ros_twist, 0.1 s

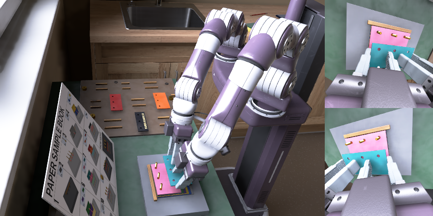R 406 302 886, 13 24 -96, 0 -97 -24, 39. L 408 389 888, 21 -24 -95, 0 -97 24, 39. Base. Camera 623 941 1555, -20 -79 -59, -98 19 8

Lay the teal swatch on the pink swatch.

right_twist: {linear: {x: 0.090, y: -0.003, z: -0.011}, angular: {x: -0.02, y: -0.04, z: 0.00}}
right_gripper: {position: 0.037}
left_twist: {linear: {x: 0.089, y: -0.005, z: -0.004}, angular: {x: -0.03, y: -0.14, z: 0.07}}
left_gripper: {position: 0.037}
cmd_vel: {linear: {x: 0.000, y: 0.000}, angular: {z: 0.00}}
